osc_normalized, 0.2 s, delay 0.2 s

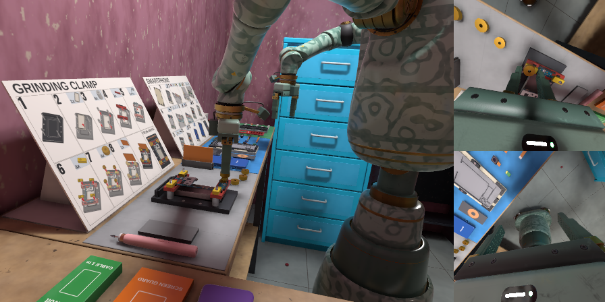R 446 -44 149, 0 0 -100, 0 -100 0, 110. L 271 450 78, 0 0 -100, -71 71 0, 31. Base. Camera -208 950 310, 67 -70 -27, -71 -70 7

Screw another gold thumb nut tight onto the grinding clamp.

[0.000, 0.000, 0.000, 0.000, 0.000, 0.000, -1.00, 0.044, -0.128, 0.020, 0.001, 0.001, 0.615, 0.44, 0.000, 0.000, 0.000]
